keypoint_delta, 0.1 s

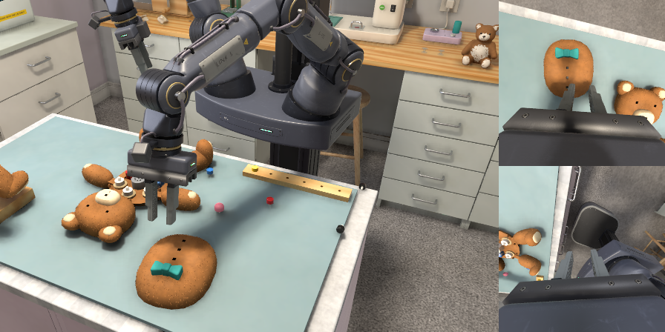R -285 441 1140, 26 97 0, 3 0 100, 33. L -158 512 599, -8 96 -26, -96 0 28, 26. Base. Camera 625, 0 56 83, 100 0 0

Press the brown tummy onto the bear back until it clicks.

R500500500 L519511463490484456491483459 B500500500
